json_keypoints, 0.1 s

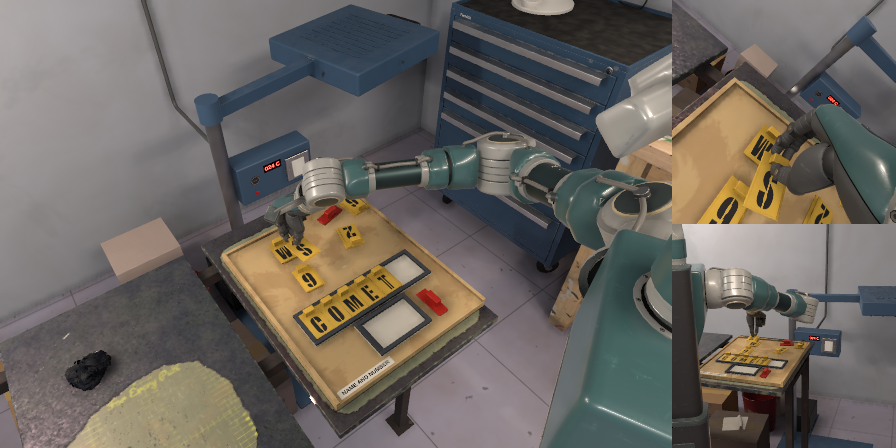R 635 -240 86, -1 1 -100, 94 -34 -2, 7, tips 15 34 124, 24 56 126, 6 57 125, -10 40 59, -21 40 54. Camera 172 328 808, 38 -62 -69, -87 -50 -4
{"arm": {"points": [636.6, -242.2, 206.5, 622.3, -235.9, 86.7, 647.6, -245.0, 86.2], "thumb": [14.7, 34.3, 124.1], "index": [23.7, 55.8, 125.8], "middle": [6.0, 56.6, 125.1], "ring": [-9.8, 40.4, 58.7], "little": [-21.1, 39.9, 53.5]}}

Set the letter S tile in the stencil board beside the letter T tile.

{"arm": {"points": [590.1, -260.4, 205.7, 576.4, -255.0, 86.2, 595.1, -262.1, 85.4], "thumb": [16.8, 51.1, 118.5], "index": [21.8, 46.5, 122.5], "middle": [5.5, 49.1, 121.7], "ring": [-9.8, 40.9, 57.5], "little": [-21.0, 40.7, 52.4]}}
